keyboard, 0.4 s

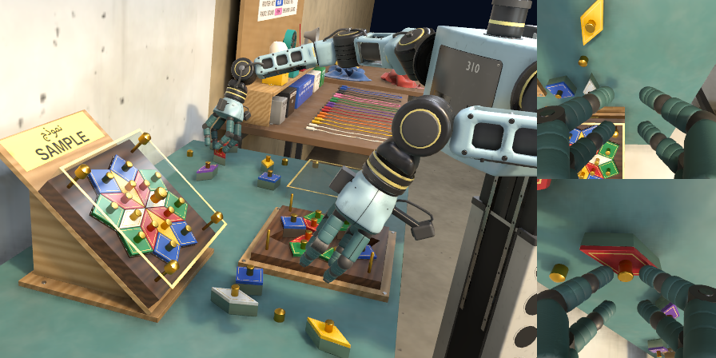R -97 469 1457, -26 91 -33, 79 0 -61, 22, tips 18 -19 131, 19 19 131, -19 18 131, -19 -18 131. L 109 347 634, -41 91 11, -26 0 -97, 21, tips 19 19 131, 19 -19 131, -19 -19 131, -19 19 131. Base. Camera 522, 4 36 93, 99 -10 0

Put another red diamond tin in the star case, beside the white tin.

R> f1 x13 thumb 0 8 0 index 0 -8 0 middle 0 -7 0 ring 0 6 0
